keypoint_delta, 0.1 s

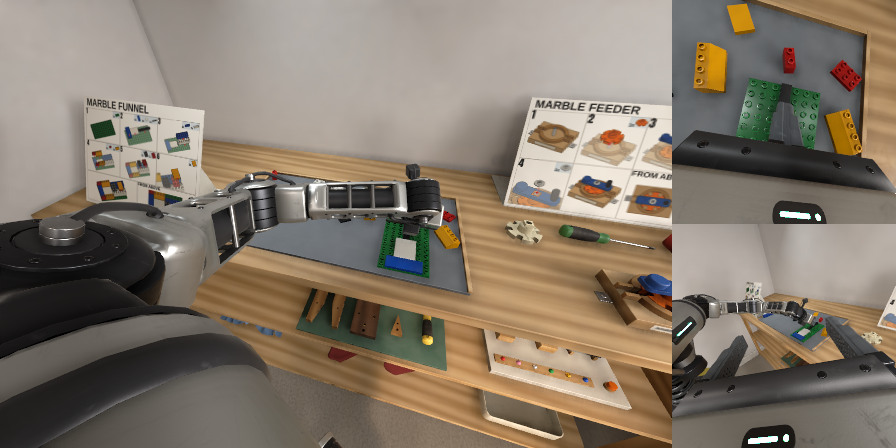R 380 104 15, -60 9 79, 80 -2 60, 110. L 185 403 487, 18 76 62, 96 0 -28, 0. Base. Head 43 40. Camera 1239, 0 64 77, 100 0 0

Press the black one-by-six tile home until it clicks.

R501500502499501500499501500 L500516503494506493494505493 B500500500 E499500
